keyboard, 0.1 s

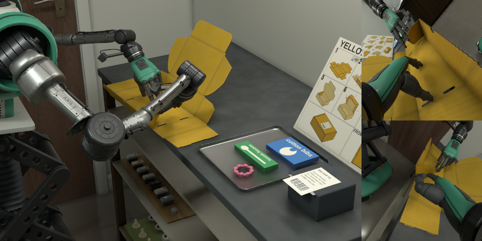R -51 825 1589, 1 100 -4, -45 4 89, 45, tips 56 83 70, 25 138 103, 2 148 107, -36 141 98, -39 119 90. L -132 843 1836, 21 97 8, -46 3 89, 92, tips 15 7 125, 24 -100 126, 6 -101 126, -10 -40 66, -22 -39 60. Base. Camera 1679, -2 45 89, 100 3 0

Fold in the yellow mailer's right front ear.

R> a5 f4 w8 k1 q3 middle 1 -4 3 L> x15 index 0 -1 -1
